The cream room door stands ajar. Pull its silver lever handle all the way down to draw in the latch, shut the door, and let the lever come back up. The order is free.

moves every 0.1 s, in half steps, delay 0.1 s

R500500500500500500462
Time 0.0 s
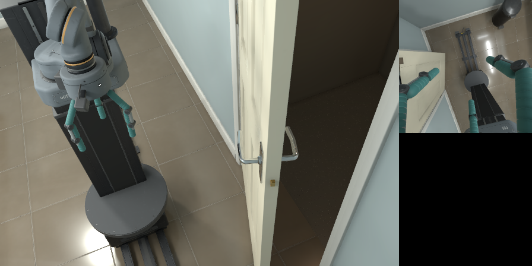C549 R424675400501599486434490426128e406590466

R510504503497494496500
R527510508494484490500
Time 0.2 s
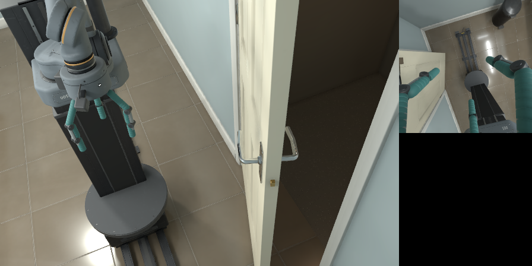C549 R425675400502599486435490425121e406589466

R544516515490476485500
R556520519487472482500
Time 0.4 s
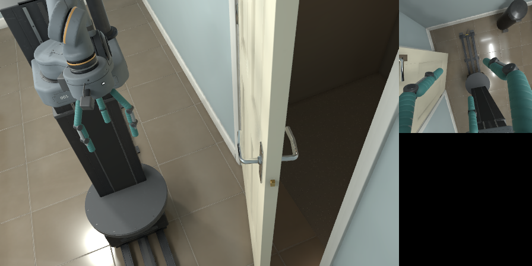C549 R430677401509598483441491419104e406589469

R564522521488470480500
R565522522488468480500
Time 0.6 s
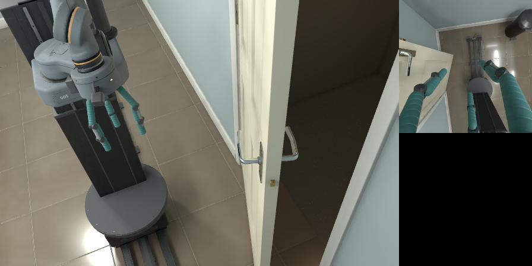C549 R437679404518596480450491414090e405589472

R565522522488468480500
R565524522488470480500
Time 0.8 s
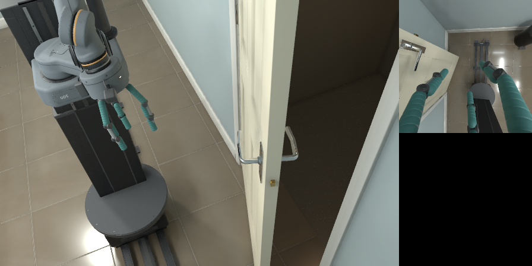C549 R444682406527594478461490409090e404589474

R565522522488470480500
R565522522488470480500e499500490
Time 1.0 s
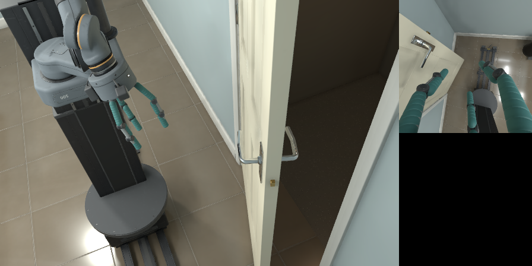C549 R451684409536591478470488405090e404589473

R565522522488468480500e509500484
R567520523488468480500e514500478
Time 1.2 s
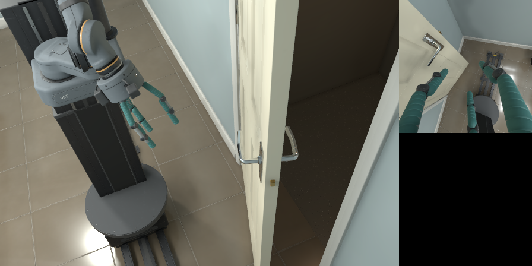C549 R458687411545587478481486403090e405589472

R565520522488470480500e523502471
R564520524487470477500e532504467
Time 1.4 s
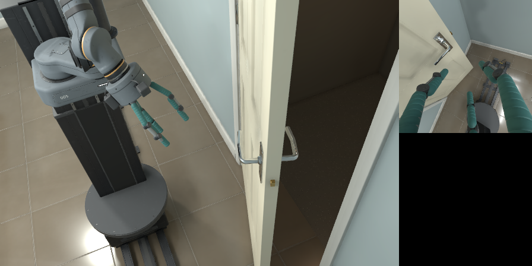C549 R466690414553582481491483402090e407589469

R565520522487470477500e539510462
R566518520486470479500e543518460
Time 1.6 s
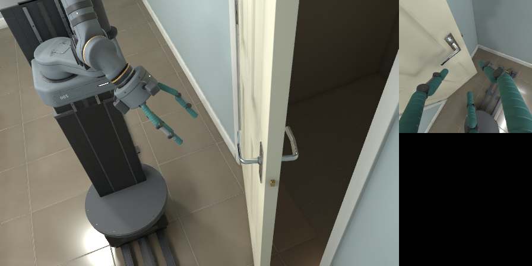C549 R472692416562577484501479402090e412590464

R566520520486470479500e542524457
R565520522486470479500e539532458
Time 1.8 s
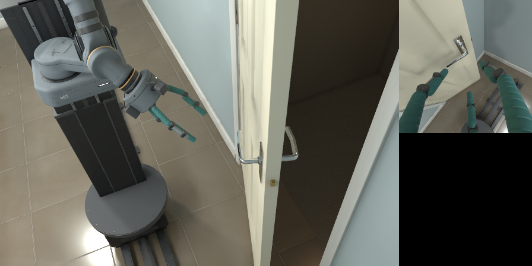C549 R480695419569572488510473404090e416593460

R565520522486470479500e537538457
R565518522488470480500
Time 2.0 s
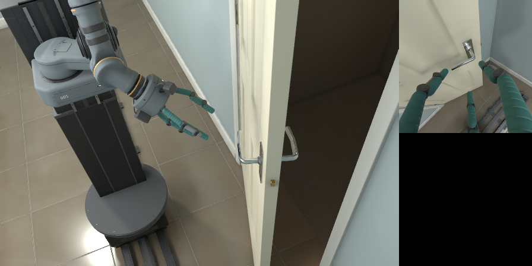C549 R487697421575566493519468407090e420597455

R556516519489474483500
R540512515492480486500
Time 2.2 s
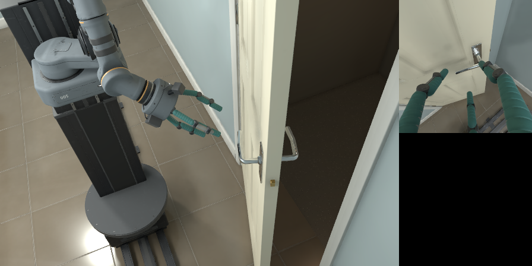C549 R493699424579561498527463411090e424601450

R525506509494488490500
R513502505498494495500
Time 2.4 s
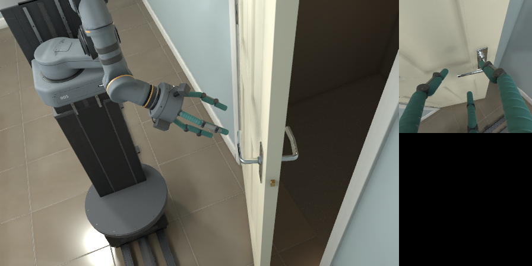C549 R496700425581558501530459414090e426603448

hold
hold
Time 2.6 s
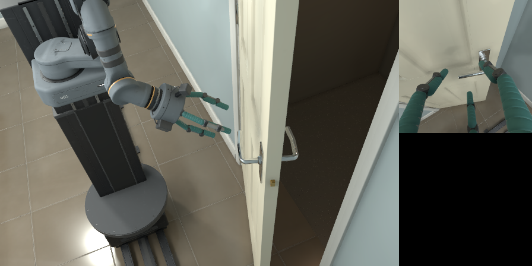C549 R497700425582557502530459414090e426604447

R504506500500500500470
R521532500
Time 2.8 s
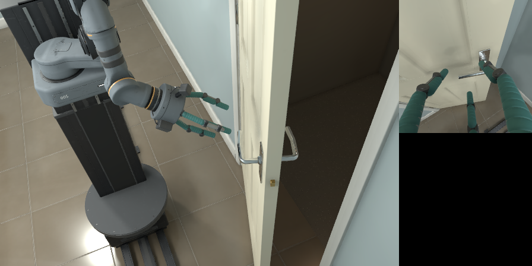C549 R497701425582557502530459414089e426604447

R538558501500498500466
R550568500
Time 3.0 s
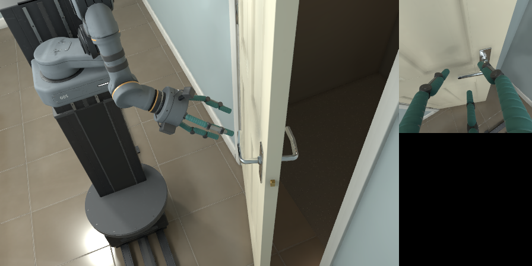C549 R501707425582557503531459414076e431609444

R550564500500500500469
R540550502
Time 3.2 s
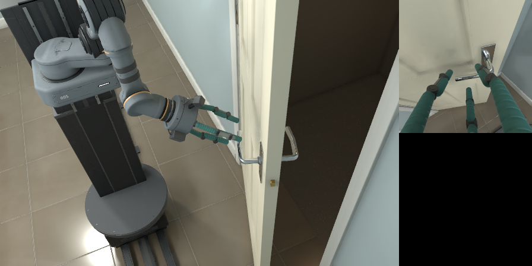C549 R507714425582557503531460414059e436616441

R530536503497500501460
R520522502497500501460
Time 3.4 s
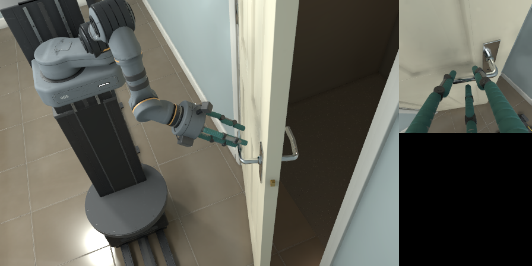C549 R510718425582557503532459414041e440620440

R512510500500500500460
R505504498498502499500
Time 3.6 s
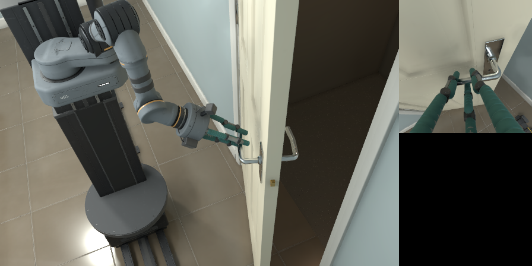C549 R512719425582557503532459415027e441621440

R502508501493502501500
R499516502484500500500
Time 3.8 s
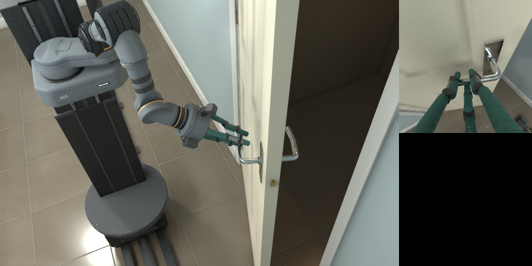C549 R512719425582557501531456416026e441621441

R499526502475500500500
R500534500468500501500
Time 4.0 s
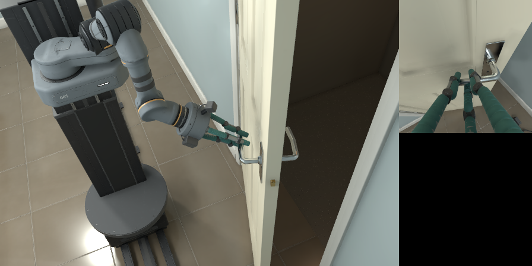C549 R512721425583556495531447421025e442623443

R501536498465500501500
R509536496465500501500
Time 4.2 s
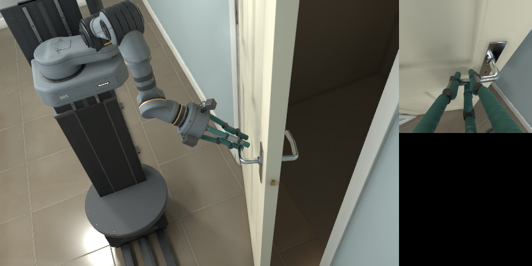C549 R512724425583554487530437429025e443626447

R520538493463498500500
R537538491463494500500
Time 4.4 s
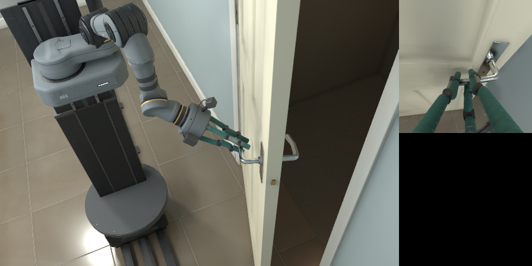C549 R513726424583552482530429436025e443628448

R552536488463492500500
R569536487465490501500
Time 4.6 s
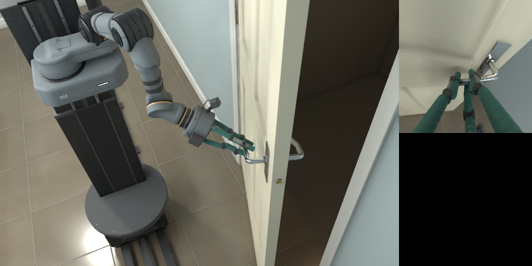C549 R519729423585547476531419451025e448636452

R582534488466488500500
R595532493470486500500
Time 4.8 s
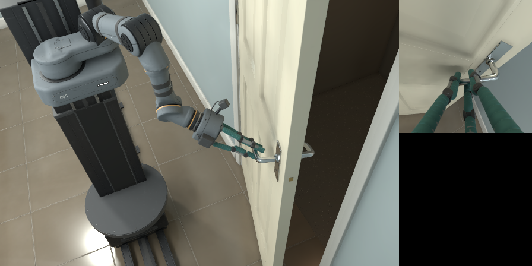C549 R527731422587543475532413463025e452643453

R604528498475484500500
R607524504486484501500
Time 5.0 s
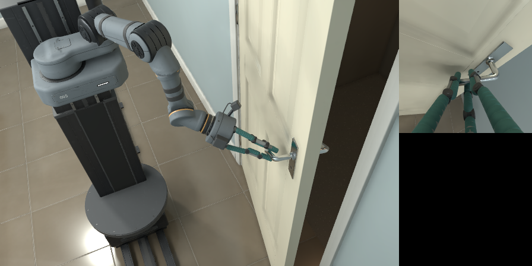C549 R539732422589539477533409473025e458648454

R605518512494484503500
R599518515495484504500
